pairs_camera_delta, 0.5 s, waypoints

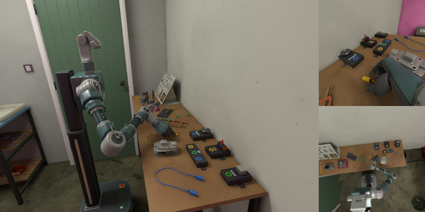R 84 172 1106, 63 55 55, 48 28 -83, 16, tips 15 25 124, 15 69 125, 6 43 74, -10 40 66, -22 39 59. Base. Camera 581, -5 -94 -35

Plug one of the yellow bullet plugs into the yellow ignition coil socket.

position x=+14 y=+17 z=+4 rotation rx=+0.0 ry=+0.4 rz=+0.2 grip=-2 thumb thumb_x=+0 thumb_y=+1 thumb_z=+0 index index_x=+0 index_y=-1 index_z=+0 middle middle_x=+0 middle_y=+0 middle_z=+0 ring ring_x=+0 ring_y=+0 ring_z=+0 little little_x=+1 little_y=+0 little_z=+0 | base forward=+0 left=+0 turn_left=+0.0
